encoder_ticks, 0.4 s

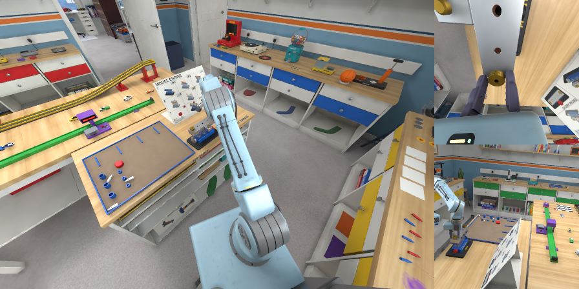R joints -1 56 -16 56 -9 81 10, 730 -65 142, 1 0 -100, 73 69 0, 33. Torso joints 470. Base. Camera 13 157 695, 62 -24 -75, -35 -93 0
2033,2691,1861,2687,1950,2974,2164,33,470,0,0,2048

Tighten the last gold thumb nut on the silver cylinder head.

2085,2657,1998,2742,1841,2927,1671,33,470,0,0,2048
